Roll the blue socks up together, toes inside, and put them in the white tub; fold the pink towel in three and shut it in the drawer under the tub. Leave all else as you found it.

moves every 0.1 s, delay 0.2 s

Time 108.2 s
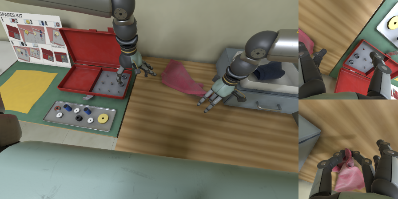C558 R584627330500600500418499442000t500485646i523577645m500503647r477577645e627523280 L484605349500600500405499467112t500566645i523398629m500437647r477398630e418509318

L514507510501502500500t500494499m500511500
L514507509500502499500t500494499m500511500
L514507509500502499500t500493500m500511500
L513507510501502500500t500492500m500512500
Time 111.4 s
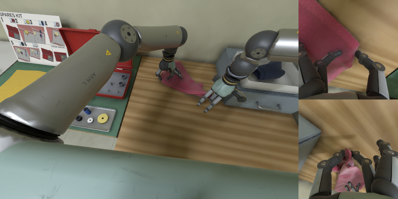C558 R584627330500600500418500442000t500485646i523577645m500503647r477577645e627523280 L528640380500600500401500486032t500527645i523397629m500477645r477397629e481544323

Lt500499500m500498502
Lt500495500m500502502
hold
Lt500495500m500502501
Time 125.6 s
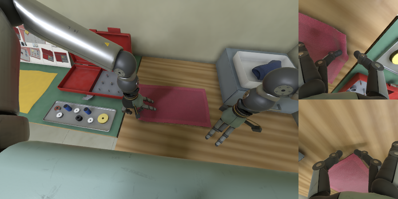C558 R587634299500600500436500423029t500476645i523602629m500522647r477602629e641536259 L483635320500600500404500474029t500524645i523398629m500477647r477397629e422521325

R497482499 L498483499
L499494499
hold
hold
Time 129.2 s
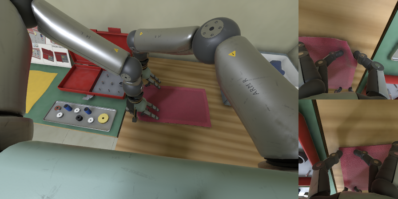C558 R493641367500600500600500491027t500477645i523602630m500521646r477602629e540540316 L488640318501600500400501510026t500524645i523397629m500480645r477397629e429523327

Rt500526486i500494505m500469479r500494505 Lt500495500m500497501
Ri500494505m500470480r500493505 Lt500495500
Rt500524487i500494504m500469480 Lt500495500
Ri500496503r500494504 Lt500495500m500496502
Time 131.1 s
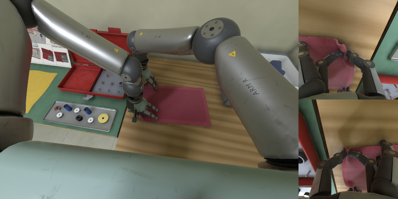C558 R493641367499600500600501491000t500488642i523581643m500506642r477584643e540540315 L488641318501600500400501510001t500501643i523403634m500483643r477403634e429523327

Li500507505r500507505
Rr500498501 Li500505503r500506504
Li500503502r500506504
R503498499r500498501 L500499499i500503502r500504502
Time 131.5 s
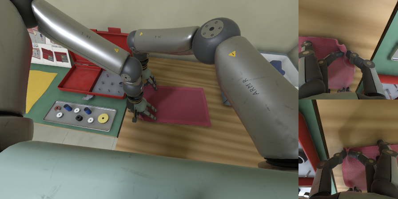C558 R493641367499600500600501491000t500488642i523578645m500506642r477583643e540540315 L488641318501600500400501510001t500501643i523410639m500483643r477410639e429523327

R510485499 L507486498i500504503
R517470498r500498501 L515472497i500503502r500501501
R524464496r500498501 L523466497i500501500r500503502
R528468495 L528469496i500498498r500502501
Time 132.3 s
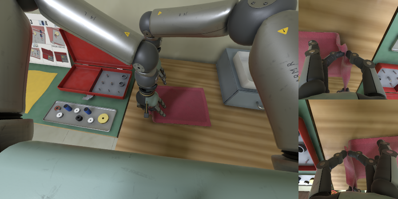C558 R510624365499600500600501491000t500488643i523578645m500506642r477580645e560525315 L504624316500600500400500510001t500502643i523417643m500483643r477416642e442513324

R539507496r500498501 L538506496r500503501
R538514496500500499500 L537513496r500504502
R534518496 L534518496r500504502e537515499
R529520497 L530521496
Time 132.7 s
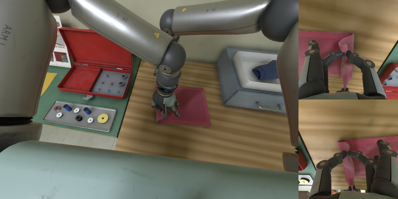C558 R527626363500600500600500490000t500488643i523578645m500506642r477578645e574524313 L521626315499600499400499510001t500502643i523417643m500483643r477419644e457516324

R524521497 L524522497
R519521497 L519521498
R511513497 L510513498
R503504499 L503504499
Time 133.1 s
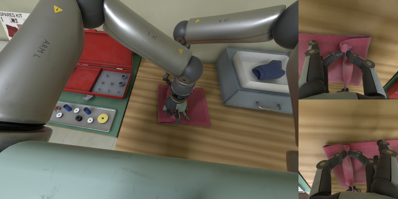C558 R537634362500600500600500491000t500488643i523578645m500506642r477578645e580528313 L531635313499600499400499510001t500502643i523417643m500483643r477422645e468522323

L499499499501500499500
hold
hold
Rm500467477 Lt500475482i500495497m500538478
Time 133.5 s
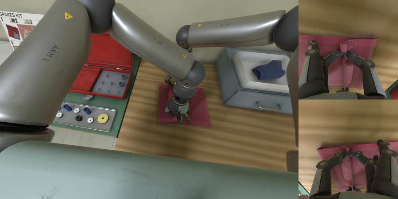C558 R539637362500600500600500491000t500488643i523578645m500506642r477577645e583530313 L533637313500600500401500510001t500502643i523417643m500483643r477422645e471525323

Rt500518491i500506497m500476487r500507496 Lt500485489m500529486r500494497
Rt500500499i500514492m500498499r500517490 Lt500506499i500490493m500510498r500486492
Rt500488502i500517490m500516504r500517490 Lt500522502i500487490m500495503r500480487
Rt500486502i500516489m500519505r500513491 Lt500523502i500488491m500491504r500483488
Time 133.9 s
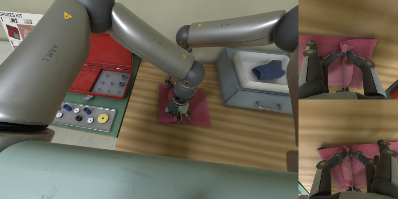C558 R539637362500600500600500491001t500488643i523581644m500506642r477581644e582530313 L533637313500600500401500510001t500503643i523414642m500484643r477419644e471525323

Rt500486502i500513490m500520504r500511491 Lt500521502m500488504r500488491
Rt500493501m500508501r500508493 Lt500510500m500494501
Rr500505496 Lt500503500m500499500
Rm500499500 Li500496497r500499499
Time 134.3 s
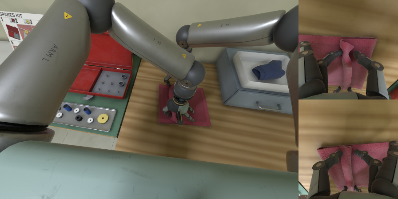C558 R539637362500600500600500491032t500475645i523600631m500525647r477598632e582530313 L533637313500600500400500510031t500525645i523403635m500476647r477399631e471525323

Rm500499500r500501500 Li500496496
R500499499r500501500 L500500499i500496496
R504501498 L503502499
R509503498 L508504498
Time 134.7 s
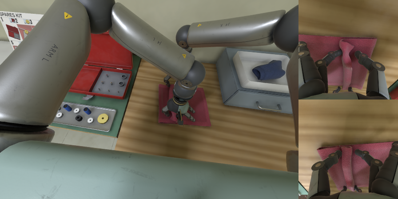C558 R539637362500600500600500491033t500474645i523602629m500525646r477603629e583530313 L533637313500600500400500510032t500526645i523400631m500476647r477397629e471525323

R518503498 L518503497
R525500497 L526500497
R528493496 L527493497e523498489
R525484497 L524485497e519493489
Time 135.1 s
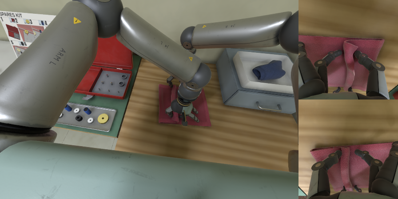C558 R545638361500600500600500491033t500474645i523602629m500524646r477602630e586530312 L539638313500600500400500510032t500526645i523398629m500476647r477397629e475527322

R517472498500501500500 L517472498
R509465498500504500500 L509465498
R503472500500513500500 L504473499
R501486500500523500500 L502486499
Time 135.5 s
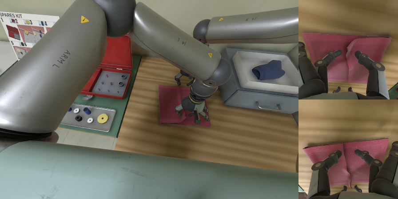C558 R554630361499600500599501489033t500474645i523602629m500524646r477602630e593526308 L548630312500600500401500510032t500526645i523398629m500476647r477397629e482524318

R502495501500528500500 L502495500
R502498501500528500500 L502498499
R500498501499528500500 L501499498
R500498500499528500500 L501498498
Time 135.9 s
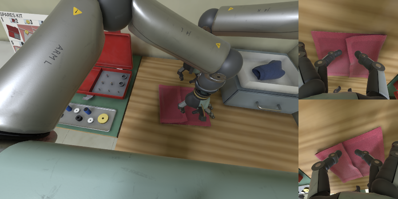C558 R555624361499600500590501456033t500474645i523602629m500524646r477602630e597523306 L550624312500600500401500510032t500526645i523398629m500476647r477397629e482520317

R500497500500528499500 L501498499
R501498500500527499500 L501498499
R500498501500528500500 L501498499
R501498501500528500500e498504502 L501498499
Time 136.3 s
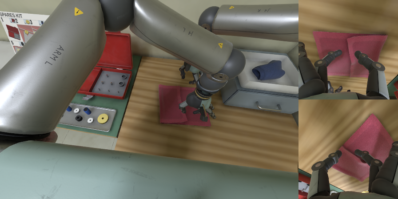C558 R556623362500600500559500420033t500474645i523602629m500524646r477602630e598527306 L551624312500600500401500510032t500526645i523398629m500476647r477397629e483520316

R501498501500528500500 L501498499
R500498501500528500500e496497501 L501498499
R500498500500528500500 L501498499
R500497500500527500500 L501498499
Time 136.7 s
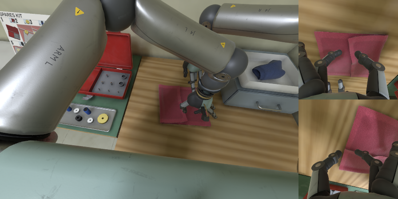C558 R557623363500600500525500403033t500474645i523602629m500524646r477602630e598528306 L552623311500600500401500510032t500526645i523398629m500476647r477397629e483519316

R501498501500528500500e498503502 L501498499
R501498501500526500500e496496501 L501498499
R500498500500516500500
hold
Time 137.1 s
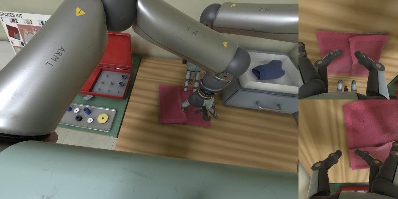C558 R557622363500600500483500401033t500474645i523602629m500524646r477602630e598527306 L553623311500600500400500510032t500526645i523398629m500476647r477397629e484519315

hold
hold
B500496500
B499484500
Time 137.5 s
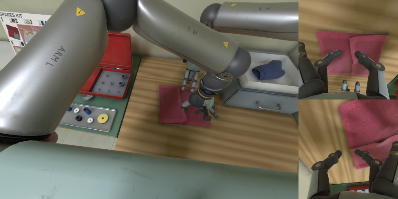C558 R557622363500600500474500403033t500474645i523602629m500524646r477602630e597526306 L553623311500600500401500510032t500526645i523398629m500476647r477397629e484519315

B498469499
B497459499
B498459499
B498469499
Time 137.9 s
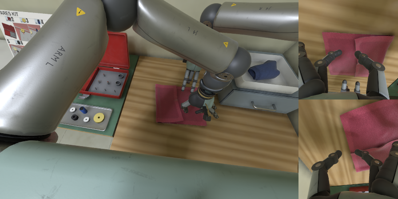C558 R558622363500600500474500403033t500474645i523602629m500524646r477602630e599526306 L554622311501600500401501510032t500526645i523398629m500476647r477397629e486519315

B499485499
hold
hold
hold
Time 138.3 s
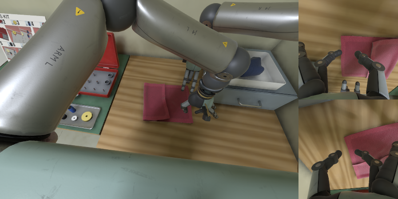C558 R556622364499600500474500403033t500474645i523602629m500524646r477602630e594526307 L551623312499600500401499510032t500526645i523398629m500476647r477397629e481519316

hold
hold
hold
hold
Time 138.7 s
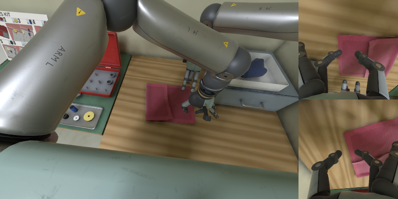C558 R558622363500600500474500403033t500474645i523602629m500524646r477602630e598526306 L553623311500600500401500510032t500526645i523398629m500476647r477397629e485519315

hold
hold
R500502498500512500500t500501500 L500502499t500499500m500502500
R501505498500524500500t500502499m500497499 L501505498t500498500m500504499
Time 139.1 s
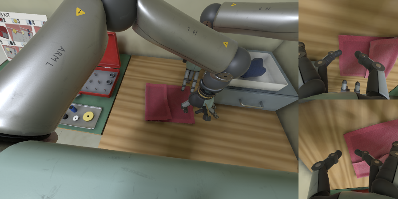C558 R557622363500600500474500403033t500474645i523602629m500524646r477602630e597526306 L553623311500600500401500510032t500526645i523398629m500476647r477397629e484519315

R501507498500528500500t500511497i500496503m500484495r500499501e499505502 L501506497t500492498i500503503m500513496r500503503
R500507498500528500500t500502500i500501500m500498500r500501499e498501501 L500506498t500499500i500499500m500501500r500501500
R499506498500528500500t500508498i500498502m500489497r500499500e498504502 L500506498m500497501
R499506497500528500500t500497501i500502498m500506502r500501499 L500506498500499500500t500502501i500499499r500499499
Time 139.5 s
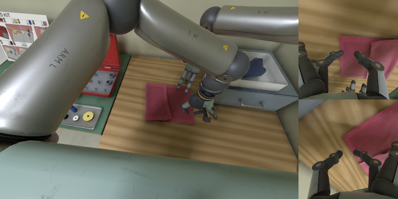C558 R558625363500600500439500420019t500479644i523600631m500516644r477601630e598528306 L553625311500600500401500510020t500522644i523398630m500484645r477398630e485521315

R500506497500528500500t500497501r500503497 L501505498r500496496
R501506498500528500500r500503498 L501506498r500496496
R500506498500528500500r500504496e500505501 L500506498i500498498r500496496
R500506498500528500500m500502501r500502498e498500501 L500506498
